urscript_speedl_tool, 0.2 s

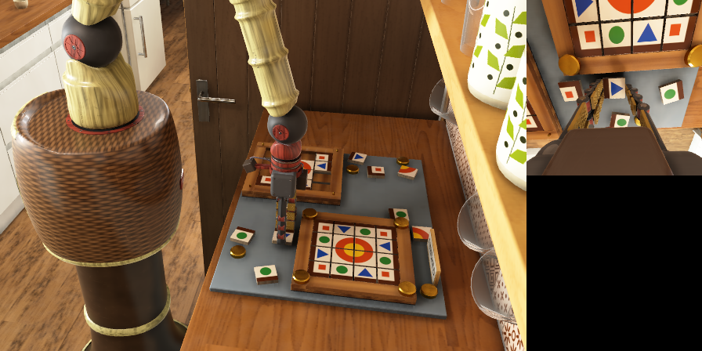R 50 800 974, -1 100 0, -18 0 -98, 45. Base. Camera 843, 0 55 83, 100 0 0

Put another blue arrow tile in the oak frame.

speedl(in_tool([-0.003, -0.011, -0.088, 0.00, 0.00, 0.00]), a=5)
rq_move(184)
set_base([0.000, 0.000, 0.00])
